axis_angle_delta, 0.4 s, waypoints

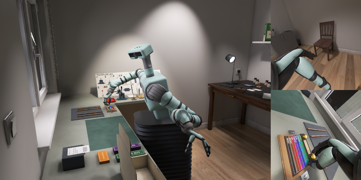R 424 -445 44, 0 -1 -100, 76 65 0, 21, tips 13 22 104, 20 57 106, 6 56 105. L -48 627 117, 23 52 -82, 91 -42 -2, 81, tips 13 10 103, 18 -89 104, 3 -90 105. Base. Camera 316 1463 649, -9 -97 -24, -100 9 -2

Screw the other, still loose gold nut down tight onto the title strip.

right position: 0.1 0.2 0.0; rotation: 0.00 0.01 1.00 48.5; gripper: 1.9; thumb: 0.0 0.3 0.0; index: 0.0 -0.3 0.0; middle: 0.0 -0.3 0.0
left position: 0.0 0.0 0.0; rotation: -0.18 0.97 0.14 0.1; thumb: 0.0 0.0 0.0; index: 0.0 0.0 0.0; middle: 0.0 0.0 0.0
base: 0.0 0.0 0.0
